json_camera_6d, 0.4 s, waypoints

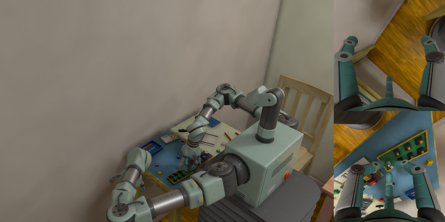R 102 276 1672, -14 80 58, -93 -31 19, 27, tips 0 -22 146, 18 10 147, -19 10 146. L -181 354 1446, -31 71 63, 88 -4 48, 142, tips 0 82 147, 71 -41 147, -71 -41 147. Base. Camera 1211, 2 -83 -56
{"right": {"position": [0.102, 0.276, 1.672], "rotation": [-0.334, 0.513, -0.791, -0.932, -0.307, 0.194], "gripper": 0.027, "thumb": [0.000, -0.022, 0.146], "index": [0.018, 0.010, 0.147], "middle": [-0.019, 0.010, 0.146]}, "left": {"position": [-0.181, 0.354, 1.446], "rotation": [-0.362, -0.705, 0.609, 0.879, -0.040, 0.476], "gripper": 0.142, "thumb": [0.000, 0.082, 0.147], "index": [0.071, -0.041, 0.147], "middle": [-0.071, -0.041, 0.147]}, "base": [0.000, 0.000, 0.000]}

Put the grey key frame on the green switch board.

{"right": {"position": [0.123, 0.207, 1.713], "rotation": [-0.675, 0.314, -0.667, -0.684, -0.606, 0.407], "gripper": 0.082, "thumb": [0.000, -0.049, 0.146], "index": [0.042, 0.024, 0.147], "middle": [-0.043, 0.024, 0.146]}, "left": {"position": [-0.181, 0.354, 1.446], "rotation": [-0.362, -0.705, 0.610, 0.878, -0.040, 0.476], "gripper": 0.142, "thumb": [0.000, 0.082, 0.147], "index": [0.071, -0.041, 0.147], "middle": [-0.071, -0.041, 0.147]}, "base": [0.000, 0.000, 0.000]}
